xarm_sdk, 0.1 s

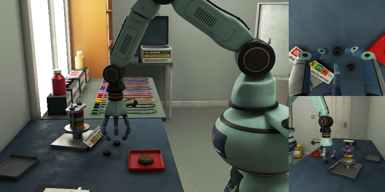R 466 -121 42, 0 0 -100, -5 100 0, 49, tips 0 -33 147, 28 16 146, -28 16 146. Base. Camera 416 1029 516, -5 -96 -26, -100 5 0
arm.set_servo_cartesian([466.3, -120.7, 42.0, -179.9, -0.1, -177.0])
arm.set_gripper_position(295)
arm.move_thumb(0.0, -32.8, 146.7)
arm.move_index(28.4, 16.3, 146.4)
arm.move_middle(-28.4, 16.1, 146.4)
base.move(0.0, 0.0, 0.0)

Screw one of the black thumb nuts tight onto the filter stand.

arm.set_servo_cartesian([466.4, -120.7, 39.0, -179.9, -0.1, -177.0])
arm.set_gripper_position(266)
arm.move_thumb(0.0, -27.8, 146.8)
arm.move_index(24.4, 14.3, 146.4)
arm.move_middle(-24.4, 14.1, 146.4)
base.move(-0.1, 0.0, 0.0)
